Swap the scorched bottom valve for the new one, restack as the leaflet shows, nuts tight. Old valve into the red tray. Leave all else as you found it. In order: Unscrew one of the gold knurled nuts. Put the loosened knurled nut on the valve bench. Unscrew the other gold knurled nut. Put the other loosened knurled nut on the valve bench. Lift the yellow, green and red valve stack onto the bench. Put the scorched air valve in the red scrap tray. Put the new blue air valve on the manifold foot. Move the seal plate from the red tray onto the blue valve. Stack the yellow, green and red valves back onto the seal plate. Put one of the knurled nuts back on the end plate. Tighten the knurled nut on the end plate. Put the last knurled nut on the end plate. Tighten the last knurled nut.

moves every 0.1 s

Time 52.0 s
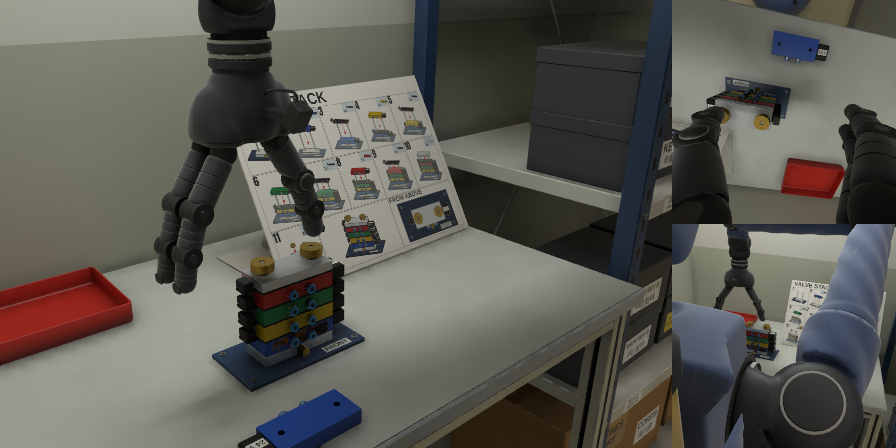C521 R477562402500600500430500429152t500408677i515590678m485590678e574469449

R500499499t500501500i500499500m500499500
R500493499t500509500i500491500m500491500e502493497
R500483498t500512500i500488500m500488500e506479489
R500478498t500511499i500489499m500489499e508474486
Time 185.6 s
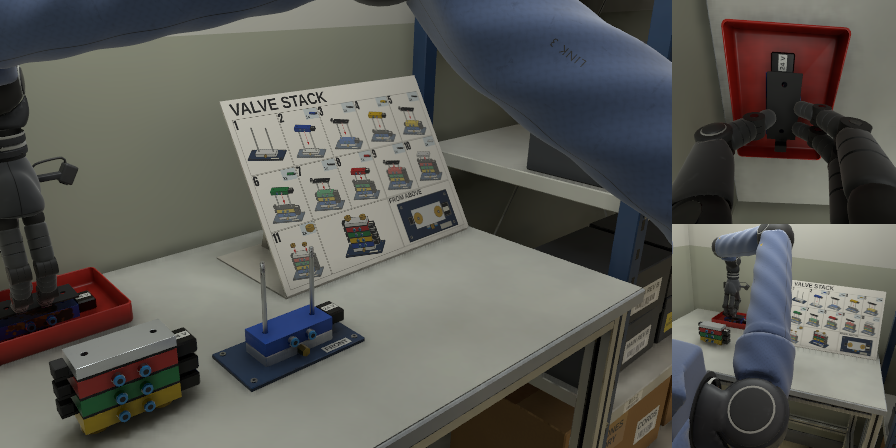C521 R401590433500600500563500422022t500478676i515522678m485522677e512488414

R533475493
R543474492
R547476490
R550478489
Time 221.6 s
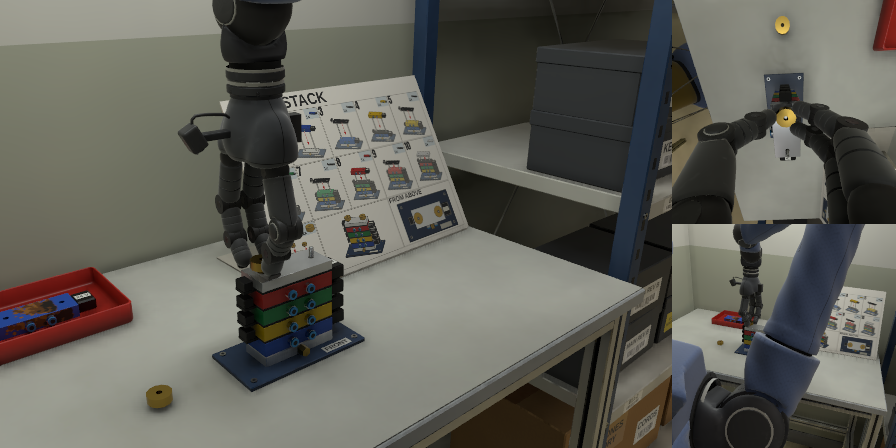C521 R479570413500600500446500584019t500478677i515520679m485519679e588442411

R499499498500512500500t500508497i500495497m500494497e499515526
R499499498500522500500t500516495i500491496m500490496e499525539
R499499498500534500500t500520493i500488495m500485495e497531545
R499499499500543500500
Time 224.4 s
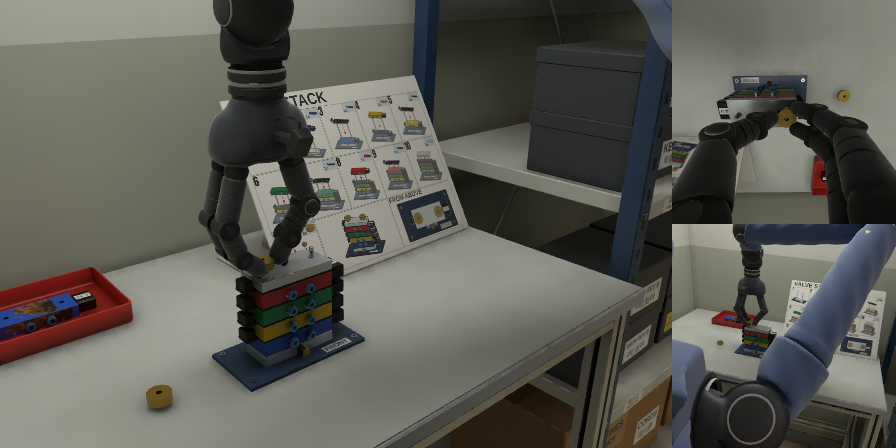C521 R480570414500600500413500450015t500481676i515518678m485518678e583472447

R499499498500546500500e502497498
R499499498499546500500
R499499498499547501500e499508507
R499499498500547501500
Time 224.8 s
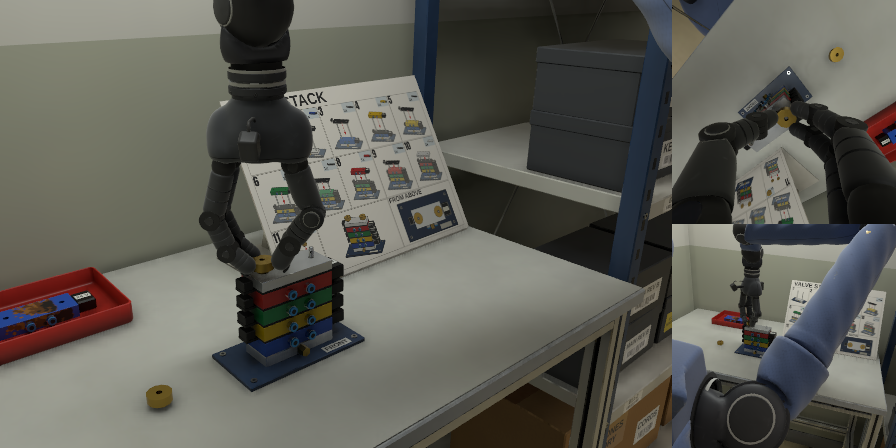C521 R480570413500600500401500517015t500481676i515518678m485518678e583472447

R499499498501545500500e499504503
R499499498500538500500e502493494
R499499498500527500500e505485488
R499499499500514500500
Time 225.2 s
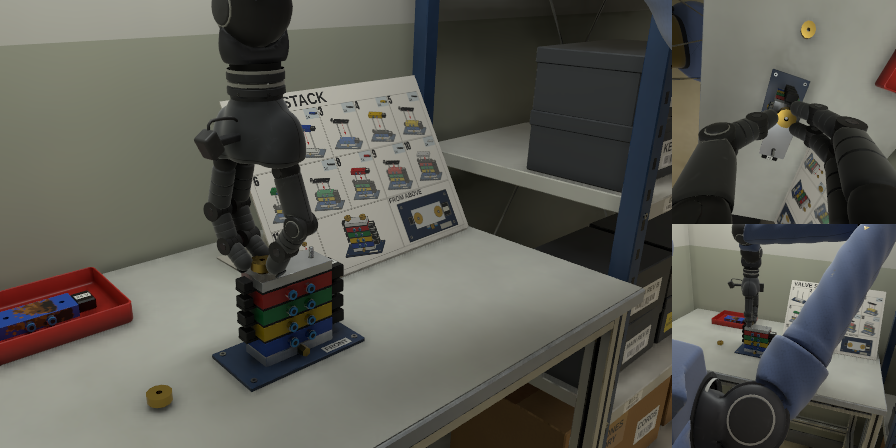C521 R479570413500600500421500562015t500481676i515518677m485518678e584470445

hold
hold
Rt500516494i500491497m500487495e503496497
Rt500507498i500496499m500494498e504493494
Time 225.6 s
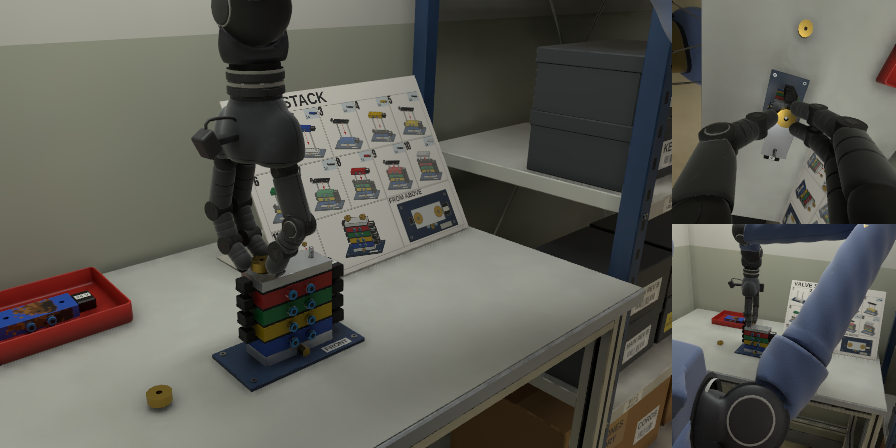C521 R479570413500600500422500563015t500481677i515517677m485518678e584468444

R500498499501496501500t500499500i500501500m500501500
R500497499501492501500t500498500i500502500m500502500
R500497499500482500500t500498500i500503500m500503500
R500497499500471500500t500497500i500504500m500504500e502494495
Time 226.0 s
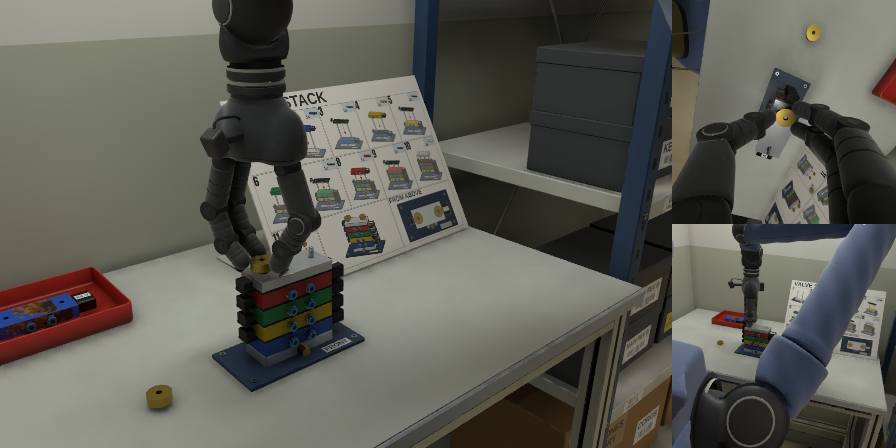C521 R479570413500600500412500547020t500478677i515520678m485521678e585467442

R500497500501461500500t500495499i500505500m500505500
R501498500501454500500e503492493
R500499500500451500500t500498500
R500498500500451500500e502493493
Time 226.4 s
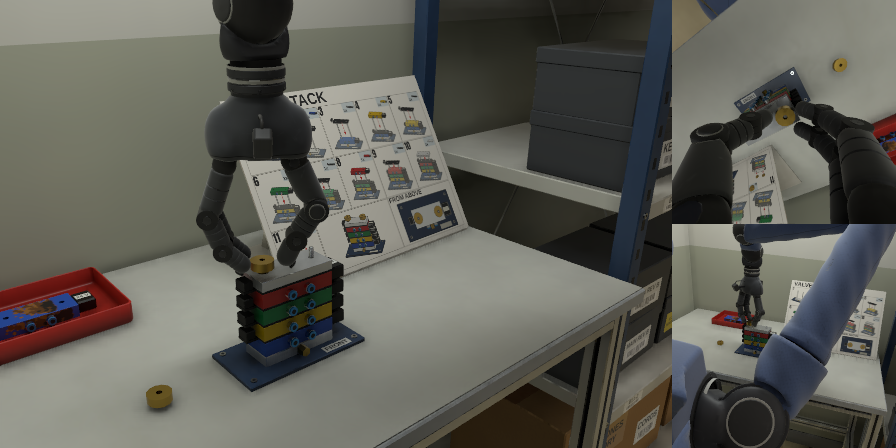C521 R479570413500600500402500481029t500473676i515524678m485525678e586463439

R500499500501451500500
R500499499501450500500e502491491
R499498499501451500500
R499498499500451500500e501491490
